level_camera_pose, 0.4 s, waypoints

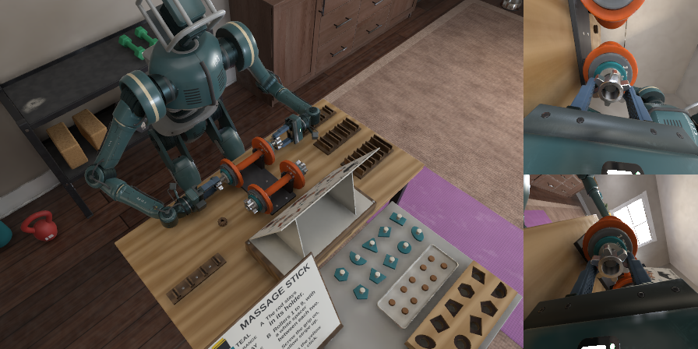R -200 1136 830, 74 0 67, 14 -98 -16, 52. L 30 1136 1037, -74 0 -67, -13 -98 15, 52. Base. Camera 1216, -2 79 61, 100 3 0
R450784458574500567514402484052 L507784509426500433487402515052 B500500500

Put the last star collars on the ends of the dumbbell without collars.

R449784457574501567515402485068 L508784510426500433486402515068
